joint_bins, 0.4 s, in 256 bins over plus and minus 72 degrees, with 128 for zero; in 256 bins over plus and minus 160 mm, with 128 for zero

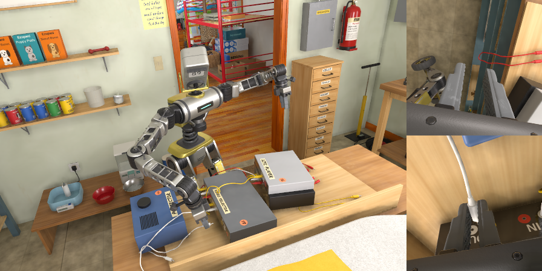R joints 70 65 -75 73 -85 76 126, 501 -418 77, 12 22 -97, -86 51 0, 11. L joints 85 83 -58 117 -86 108 -85, 360 384 273, 16 4 -99, 86 -49 12, 24. Torso joints 398. Base. Camera 1124 -922 897, -67 58 -47, 69 71 -10

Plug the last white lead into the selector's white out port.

130 120 128 124 126 129 126 0 128 130 128 129 129 128 128 57 128 128 128 124
